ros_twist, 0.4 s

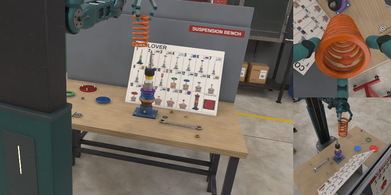R 659 -80 535, 1 0 -100, -51 86 -1, 78, tips 0 -45 152, 43 25 152, -41 24 152. Base. Camera -758 -543 692, 89 25 -37, 30 -95 9

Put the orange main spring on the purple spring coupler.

twist: {linear: {x: -0.001, y: -0.147, z: 0.004}, angular: {x: 0.03, y: 0.04, z: -0.13}}
gripper: {position: 0.063}
thumb: {thumb_x: 0.000, thumb_y: 0.000, thumb_z: 0.000}
index: {index_x: 0.000, index_y: 0.000, index_z: 0.000}
middle: {middle_x: 0.000, middle_y: 0.000, middle_z: 0.000}
cmd_vel: {linear: {x: 0.000, y: 0.000}, angular: {z: 0.000}}
